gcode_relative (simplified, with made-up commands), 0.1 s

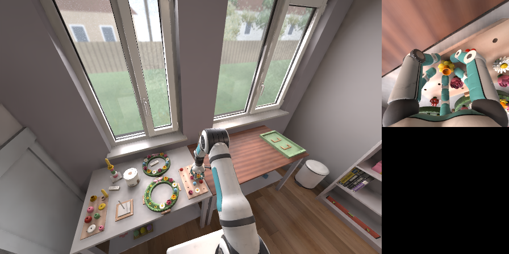R 615 -58 40, 0 0 -100, -21 98 0, 43, tips 0 -30 147, 28 -9 147, 17 24 146, -18 24 146, -28 -9 146. Camera 28 163 965, 79 -22 -58, -26 -96 0

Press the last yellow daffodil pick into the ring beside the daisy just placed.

G91 G1 X-0.4 Y0.0 Z-0.3 A0.0 B0.0 C0.0 S35.2
M100 (thumb) 0.0 1.3 0.0
M100 (little) 1.0 0.0 0.0
